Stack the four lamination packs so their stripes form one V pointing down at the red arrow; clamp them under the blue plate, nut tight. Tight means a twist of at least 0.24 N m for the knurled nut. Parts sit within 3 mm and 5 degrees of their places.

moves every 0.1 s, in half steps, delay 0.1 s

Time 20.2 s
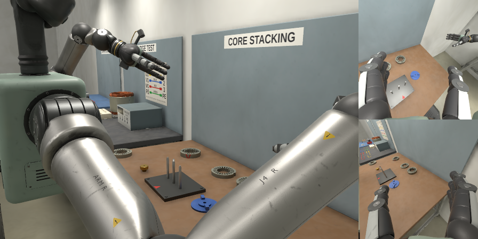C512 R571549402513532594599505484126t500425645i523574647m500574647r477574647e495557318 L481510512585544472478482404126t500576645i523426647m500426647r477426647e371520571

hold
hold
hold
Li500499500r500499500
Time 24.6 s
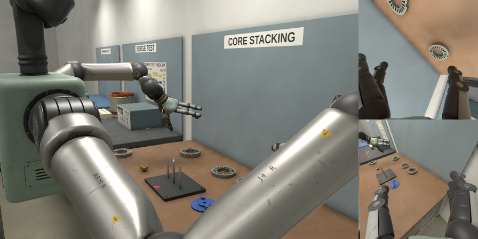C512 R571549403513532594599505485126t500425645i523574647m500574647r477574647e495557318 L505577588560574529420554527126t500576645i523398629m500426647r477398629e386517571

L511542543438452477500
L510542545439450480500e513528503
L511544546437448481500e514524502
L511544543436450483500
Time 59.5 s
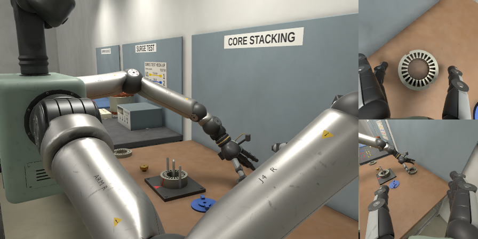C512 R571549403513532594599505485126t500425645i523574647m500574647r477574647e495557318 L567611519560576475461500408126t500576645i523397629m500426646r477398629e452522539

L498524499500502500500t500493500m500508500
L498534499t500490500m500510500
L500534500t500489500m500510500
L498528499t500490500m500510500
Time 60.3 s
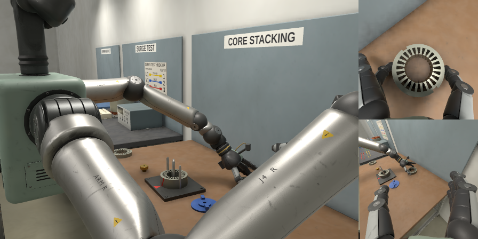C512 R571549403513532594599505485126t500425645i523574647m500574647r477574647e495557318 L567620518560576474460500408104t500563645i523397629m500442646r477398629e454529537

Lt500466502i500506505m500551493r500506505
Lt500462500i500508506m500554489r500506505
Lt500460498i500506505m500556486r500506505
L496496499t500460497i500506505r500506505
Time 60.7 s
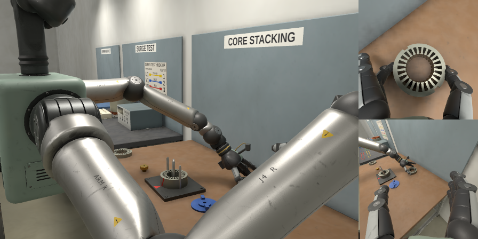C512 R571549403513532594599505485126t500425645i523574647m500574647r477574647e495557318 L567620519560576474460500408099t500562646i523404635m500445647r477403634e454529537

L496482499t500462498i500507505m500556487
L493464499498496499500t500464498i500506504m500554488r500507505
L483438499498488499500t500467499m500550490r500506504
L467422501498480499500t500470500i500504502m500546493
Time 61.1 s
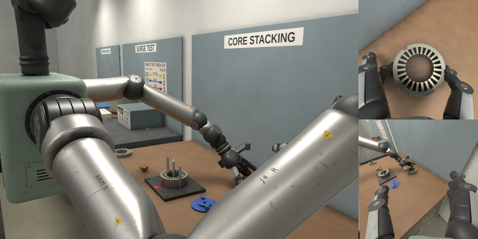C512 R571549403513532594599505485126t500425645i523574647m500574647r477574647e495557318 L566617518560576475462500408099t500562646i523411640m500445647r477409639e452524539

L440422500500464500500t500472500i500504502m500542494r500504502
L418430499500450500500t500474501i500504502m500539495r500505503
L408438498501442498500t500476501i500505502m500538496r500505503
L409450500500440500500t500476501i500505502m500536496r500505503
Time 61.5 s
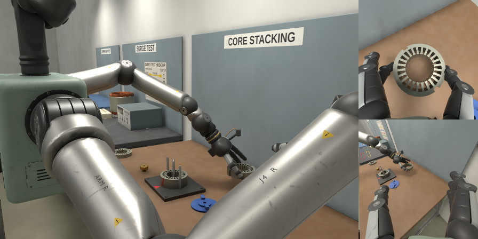C512 R571549403513532594599505485126t500425645i523574647m500574647r477574647e495557318 L553602519565576494491500400099t500562645i523416642m500445647r477414642e441509547

L409456497500438500500t500477502i500505502m500535497
L409456500500438500500t500477501i500504502r500502501
L409454500500438500500t500470501m500544494
L409456502500438500500t500462499m500553489e524458452
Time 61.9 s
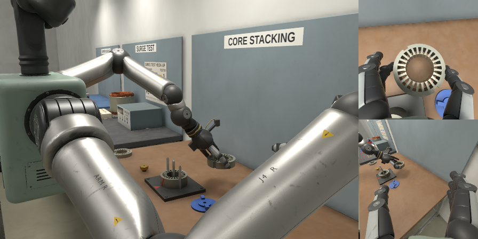C512 R571549403513532594599505485126t500425645i523574647m500574647r477574647e495557318 L534594519561576523536499407100t500562645i523421645m500445647r477418644e440500544

L411458501502438501500t500461498m500556487e530454439
L411462501502436501500t500460498r500501500e531438419
L411470501502438501500m500557486e525426401
L411476504502438501500e520430395
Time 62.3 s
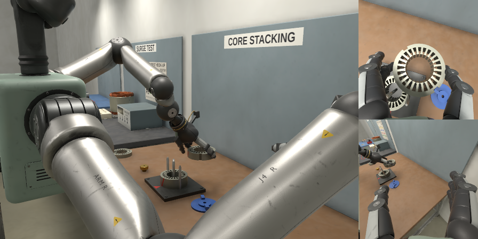C512 R571549403513532594599505485126t500425645i523574647m500574647r477574647e495557318 L515586519545576547573499432099t500561645i523423645m500445647r477419644e444487529

L421488504502444501500r500502501e514448408
L431496505502452501500e513462419
L445502506502462501500e510474435
L461504504502472501500e508484450
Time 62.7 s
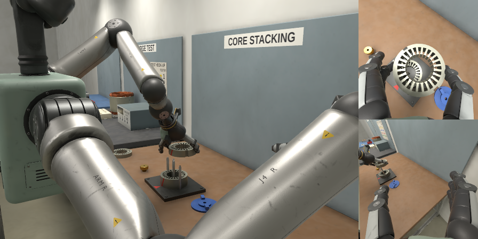C512 R571549403513532594599505485126t500425645i523574647m500574647r477574647e495557318 L499585520524576560593499463099t500561645i523423645m500445647r477421645e446477513

L472504503502480501500e506490461
L482500500500488500500e503494474
L487496500e502496486
Le501500493
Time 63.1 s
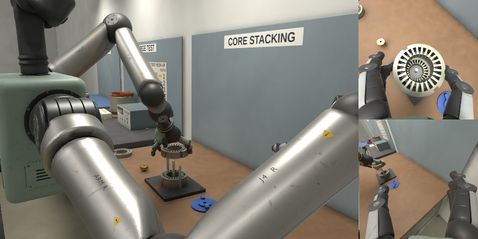C512 R571549403513532594599505485126t500425645i523574647m500574647r477574647e495557318 L494586520516576563597499475099t500561645i523423645m500445647r477421645e447475507

hold
hold
L497500500
L494508501498500499500
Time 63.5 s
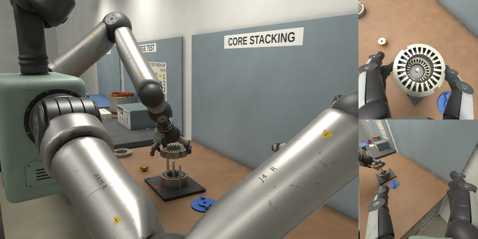C512 R571549403513532594599505485126t500425645i523574647m500574647r477574647e495557318 L494587520516576563597500475099t500561645i523423645m500445647r477421645e447476507

L493514502
L493516502498500499500
L496514499
L497512497
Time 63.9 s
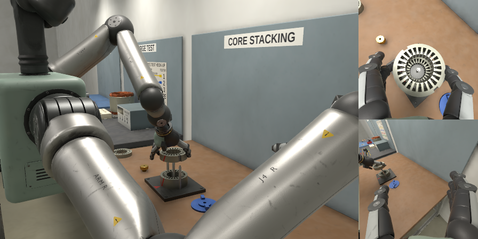C512 R571549403513532594599505485126t500425645i523574647m500574647r477574647e495557318 L493591521516577562597499476099t500561645i523423645m500445647r477421645e449478509

L497512497
L497512500
L496514502
L496518499
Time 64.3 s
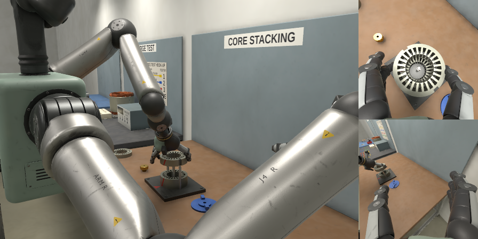C512 R571549403513532594599505485126t500425645i523574647m500574647r477574647e495557318 L494595521516577562597499476099t500561645i523423645m500445647r477421645e451481508

L496528499
L497536500
L497536500
L498528499e516522493
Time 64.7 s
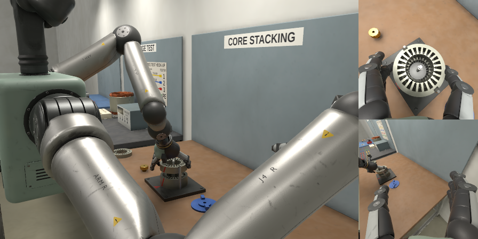C512 R571549403513532594599505485126t500425645i523574647m500574647r477574647e495557318 L494603521516577562597499475099t500561645i523423645m500445647r477421645e455487508

L496518499e511516493
L496510499e507512495
L497502500e504506498
Le501502498
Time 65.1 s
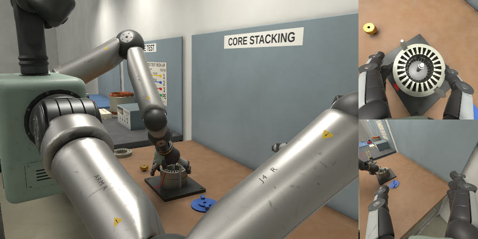C512 R571549403513532594599505485126t500425645i523574647m500574647r477574647e495557318 L494607521516576562597499476099t500561645i523423645m500445647r477421645e457490507

hold
hold
L497498500
L497500500
hold
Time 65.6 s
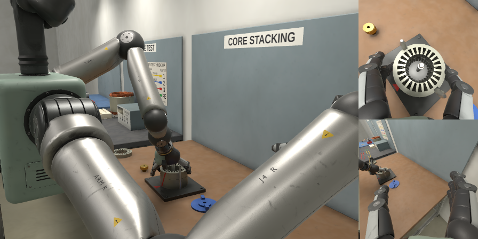C512 R571549403513532594599505485126t500425645i523574647m500574647r477574647e495557318 L494607521516576562597499475099t500561645i523423645m500445647r477421645e457490507

L497500500498500499500
hold
hold
Lt500480501m500531498
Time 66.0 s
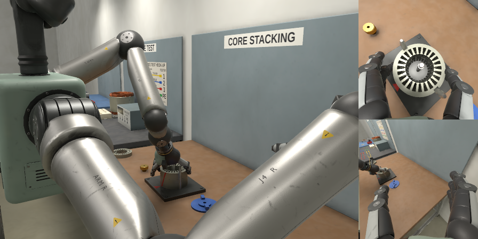C512 R571549403513532594599505485126t500425645i523574647m500574647r477574647e495557318 L494607520516577562597499475101t500562645i523423645m500444647r477421645e457490507

L497498500t500499500m500500501
L497496500t500501500m500499500
hold
Lt500501500m500501500
Lm500500501
Lt500504501i500498499m500496501r500498499
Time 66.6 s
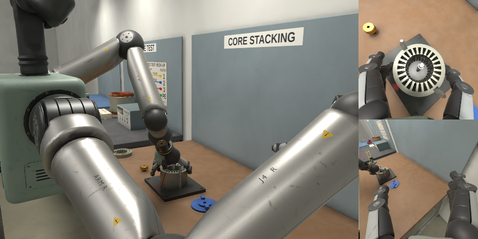C512 R571549403513532594599505485126t500425645i523574647m500574647r477574647e495557318 L494607520517577562597499475105t500565645i523423645m500442647r477421645e457490508

L496490502t500509500i500487493m500488500r500488493
L493476505t500511500i500486492m500487499r500486492
L486458514496502499500i500486492m500489499r500486492
L477442528490504497500i500487491r500487491
L463446547482508490500i500489492r500490492e411438587
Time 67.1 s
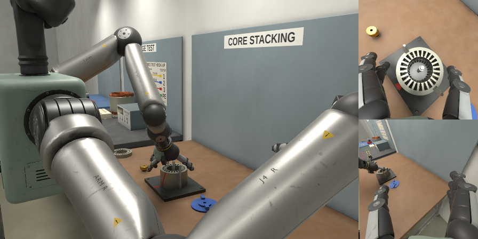C512 R571549403513532594599505485126t500425645i523574647m500574647r477574647e495557318 L492600522518578560597498475126t500576645i523407637m500427647r477406636e449482514

L449464567474512484500i500492494e380452621
L439484579474514481500r500497497e363478639
L435500581478514479500t500499500r500496497e353506638
L440508575487512481500i500498498e359530619
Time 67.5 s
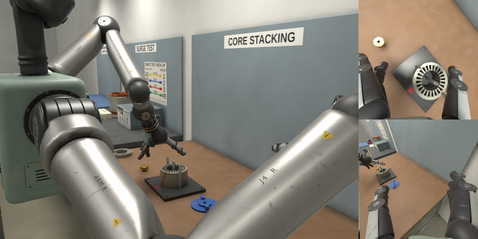C512 R570549403513532594599504485126t500425645i523574647m500574647r477574647e495557318 L482594537532584545593482468126t500576645i523399631m500426646r477400632e421476542

L444510570496508483500i500498498r500497497e364558610
L446510567502506486500r500499499e361586600
L442514576508504491500e356606585
L434516588514502496500e351618566
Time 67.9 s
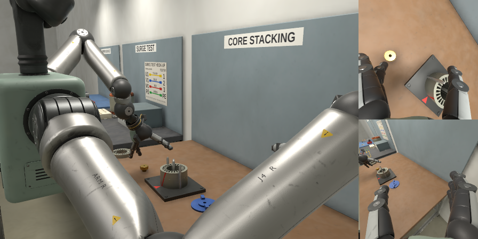C512 R571549403513532594599505485126t500425645i523574647m500574647r477574647e495557318 L470596553544580540588471463126t500575645i523399631m500426646r477397629e389493563

L432516594517500504500e363620542
L431516596517498511500e384618520
L431518599512496520500e400606505
L432516597504498527500e423578493
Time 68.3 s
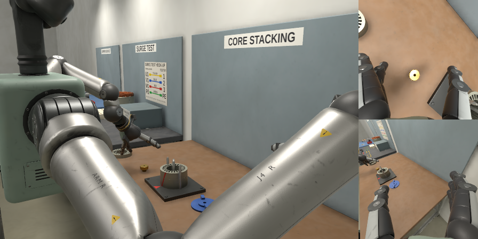C512 R570549403513532594599505485126t500425645i523574647m500574647r477574647e495557318 L455600574539578549589480460126t500575645i523399631m500426646r477397629e362519569

L431516599493498530500e450554492
L430516603479500535500
L436516595466502534500
L440516591457502532500
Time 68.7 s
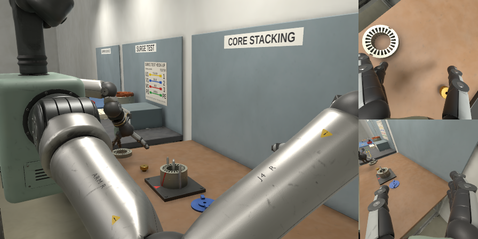C512 R570549403513532594599505485126t500425645i523574647m500574647r477574647e495557318 L440604595520590540592497461126t500575645i523399631m500426646r477397629e354526567

L449516577458502525500
L459516565461502519500
L469514550468502513500
L474512538477502509500
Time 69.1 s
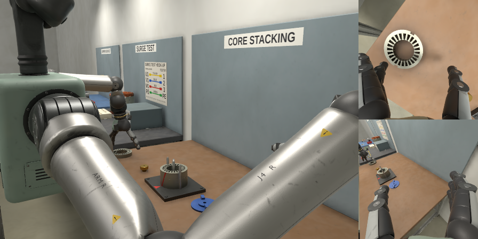C512 R571549403513532594599504485126t500425645i523574647m500574647r477574647e495557318 L429609610504599510591501459126t500575645i523399631m500426646r477397629e364522570

L478508526486502507500
L486504517493500502500
L491502511497500500500
hold
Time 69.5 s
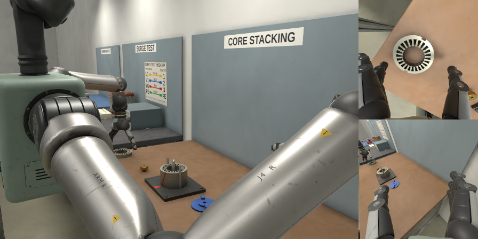C512 R571549403513532594599504485126t500425645i523574647m500574647r477574647e495557318 L425611616501600500591499458126t500575645i523399631m500426646r477397629e370522571

hold
hold
L498498499500500500500
L497502500t500498500i500498498m500502500
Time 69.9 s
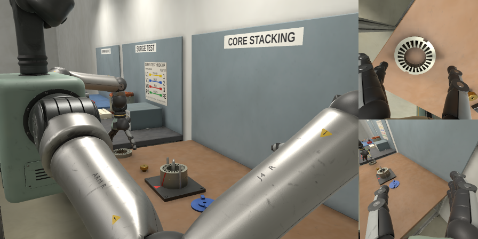C512 R571549403513532594599505485126t500425645i523574647m500574647r477574647e495557318 L425611616500600500591500458126t500575645i523399631m500426646r477397629e370521571

L494514508t500494500m500506500
L491526514t500491500m500509500
L493532512t500490500m500510500
L495532506t500490500m500510500
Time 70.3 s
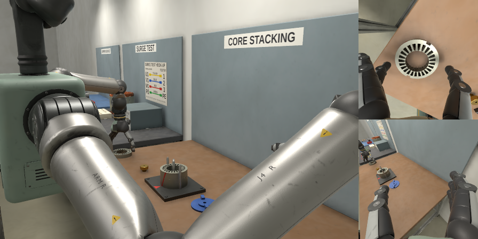C512 R571549403513532594599504485126t500425645i523574647m500574647r477574647e495557318 L424616618500600500591500458114t500567645i523400632m500436647r477397629e371523571

L496526502t500492500m500510500
L497518500t500493500m500504500
L498508499t500499500m500501500
Lt500490502i500499499m500524501r500503503
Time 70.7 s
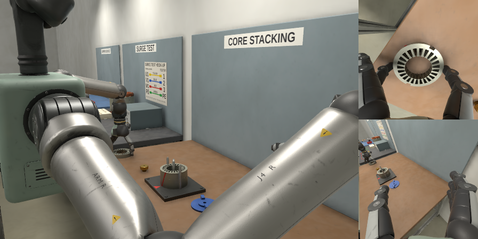C512 R571549403513532594599504485126t500425645i523574647m500574647r477574647e495557318 L424620619500600500591500458103t500561645i523400632m500440646r477397629e372524571

Lt500476502i500502502m500546496r500506505
Lt500465500i500505504m500558489r500506505
Li500507505m500556490r500506505
Lt500461497i500507505m500558486r500506505
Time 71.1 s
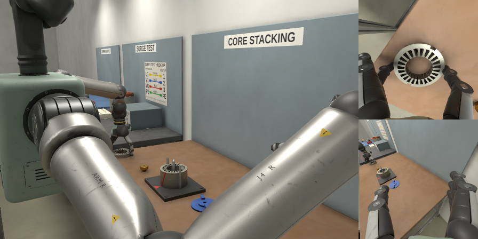C512 R570549403513532594599504485126t500425645i523574647m500574647r477574647e495557318 L424620619500600500591500458099t500561646i523405636m500444647r477403634e372524571

L500496497i500507505m500557487r500506505
L500482497500498500500t500464498i500507504m500556488r500506504
L502464494t500466499i500506504m500554490r500504503
L510442485500494500500t500468499m500550491r500503502e500476497
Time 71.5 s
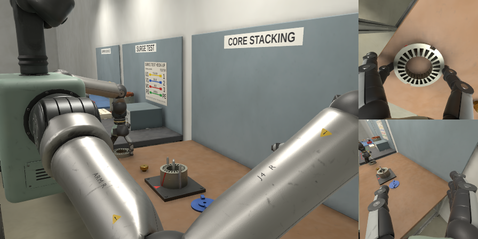C512 R571549403513533594599504485126t500425645i523574647m500574647r477574647e495557318 L424617618500600500591500459099t500560646i523414641m500444647r477410639e371524571

L518432469500490500500t500471500i500504502m500546493r500503502e500474497
L535432446500480500500t500473500i500502501m500544494r500501501e500478497
L550444427500472500500t500474500m500541495r500501501e508484499
L559456417500468500500t500475501i500502501m500540496e518480500
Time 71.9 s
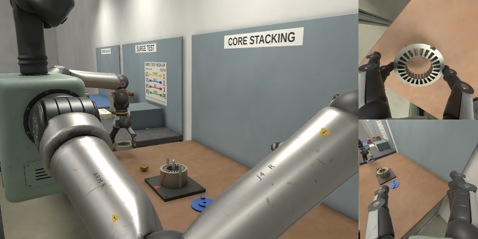C512 R570549403513532594599504485126t500425645i523574647m500574647r477574647e495557318 L432605608500600500596500472099t500561645i523416643m500444647r477411640e370519570

L559466414500468500500t500476501m500539496r500500499e527472499
L557470412500468500500t500475501m500540496r500499499e530472499
L557470412498468499500t500468500m500549492r500501500e537466497
L559470411498466499500t500462498i500501500m500555488r500505503e545464496
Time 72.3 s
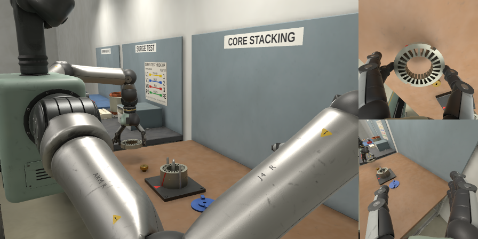C512 R571549403513532594599504485126t500425645i523574647m500574647r477574647e495557318 L445599589500600500600500496099t500561645i523418644m500445647r477412640e375513570

L559470414498466499500t500461498m500557487e552464494
L560470412498466499500i500502500r500505502e556456489
L558470415500468500500t500460498i500503501r500502501e560462488
L556468414499468502500r500502501e565462484
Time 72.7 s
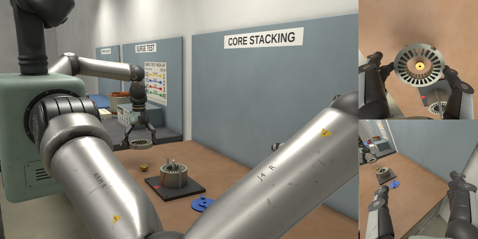C512 R571549403513532594599505485126t500425645i523574647m500574647r477574647e495557318 L459593571500600501598500522098t500561645i523421644m500445647r477418644e386505568

L559470414498466499500r500503501e566458480
L558470415498466499500e566462477
L558470415498466499500e569468474
L556470417498468499500e569464467
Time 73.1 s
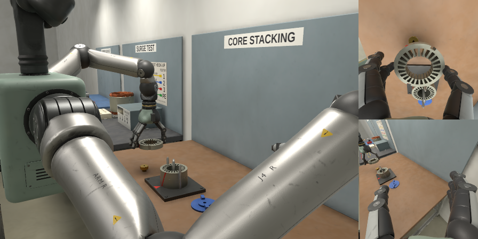C512 R571549403513532594599505485126t500425645i523574647m500574647r477574647e495557318 L472588552500600500589500546098t500561645i523422645m500445647r477422645e401497563

L558470415500468500500e570464462
L558474415500466500500e573476462
L555482418498468499500e572488464
L550492427498472499500e565490463
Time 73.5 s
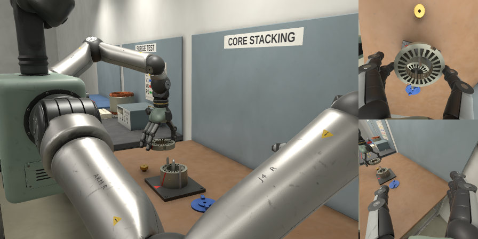C512 R571549403513532594599505485126t500425645i523574647m500574647r477574647e495557318 L485583533500600500575500566098t500561645i523422645m500445647r477422645e416491555

L542500441500476497500e556486461
L529506456500482500500e544492469
L520506467500486500500e534500479
L511506478498490499500e523506488
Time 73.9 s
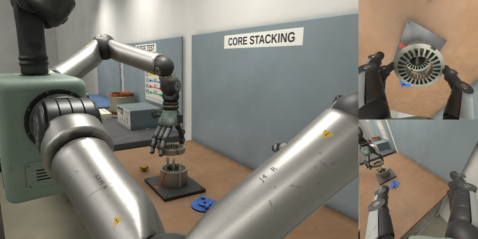C512 R571549403513532594599505485126t500425645i523574647m500574647r477574647e495557318 L493585523499600500564500576098t500561645i523422645m500445647r477422645e426490549

L506502490e514504493
L501498496e508502496
Le505500497
hold
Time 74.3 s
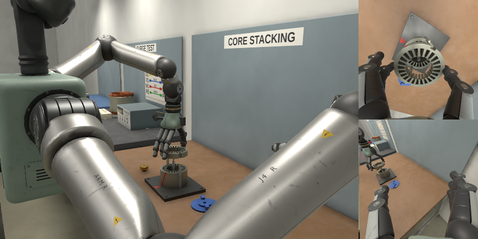C512 R571549403513532594599505485126t500425645i523574647m500574647r477574647e495557318 L494586521500600500563500578098t500561645i523422645m500445647r477422645e428490548

hold
L494500501501500498500
L494508501
L494516501
L496518502
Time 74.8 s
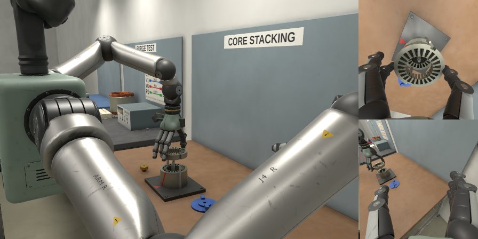C512 R571549403513532594599505485126t500425645i523574647m500574647r477574647e495557318 L494589521500600500563500578098t500561645i523422645m500445647r477422645e428492549

L496516502
L496514499
L496512499
L497512500
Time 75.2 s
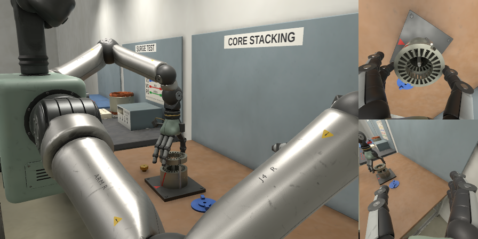C512 R571549403513532594599505485126t500425645i523574647m500574647r477574647e495557318 L494593521500600500563500578098t500561645i523422645m500445647r477422645e429494550

L497512500
L497514500
L497518500
L497520500
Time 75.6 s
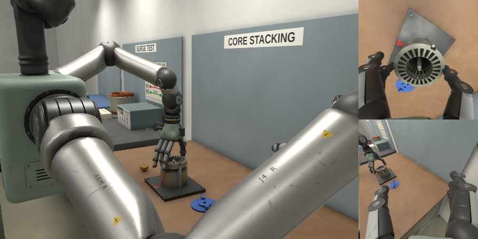C512 R571549403513532594599505485126t500425645i523574647m500574647r477574647e495557318 L494598521500600500563500578098t500561645i523422645m500445647r477422645e430497550

L497516500
L497508500
L497500500
hold
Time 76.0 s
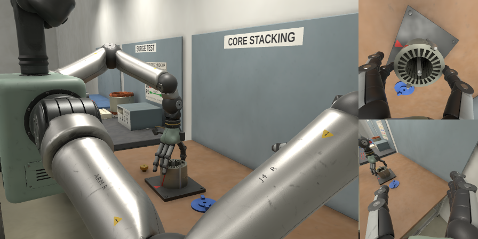C512 R571549403513532594599505485126t500425645i523574647m500574647r477574647e495557318 L494601521500600500563500578098t500561645i523422645m500445647r477422645e431498551

hold
L497500500t500470500m500545494r500501500
L497496500t500490501m500516501r500501500
Lt500501500m500500501r500499500
Lm500499500r500499500
Lt500501500
L497498500501498498500m500501500
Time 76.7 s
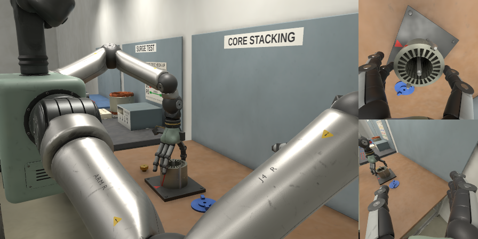C512 R571549403513532594599505485126t500425645i523574647m500574647r477574647e495557318 L494600521500600500563500578103t500563645i523422645m500442647r477421645e431498550

Lt500502500m500498500
Lt500507500i500492496m500491500r500492496
L496498502t500510500i500484491m500488500r500486492
L497490497t500506500i500483490m500492500r500486492
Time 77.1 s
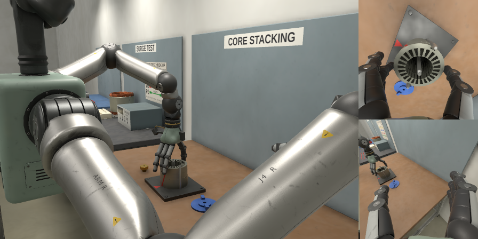C512 R571549403513532594599505485126t500425645i523574647m500574647r477574647e495557318 L494600521501600501562499578114t500568645i523418643m500436647r477417643e431498551

L499476494498496499500t500501500i500485490r500487491
L511466481501488493500i500490492r500489492e502480488
L524460462502478486500i500493495r500492493
L538468438502464478500r500495496
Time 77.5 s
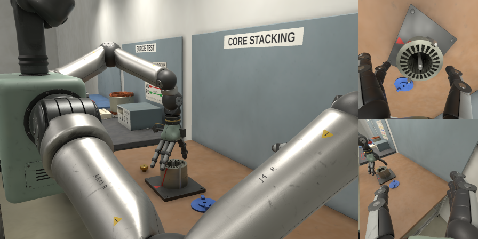C512 R571549403513532594599505485126t500425645i523574647m500574647r477574647e495557318 L496595518504600501557497582122t500571645i523401632m500431647r477401632e431495549

L552492419498452475500i500498498
L561518408493448481500r500497497
L563540409490448497500r500498498e584538440
L558552421489452509500e590544424
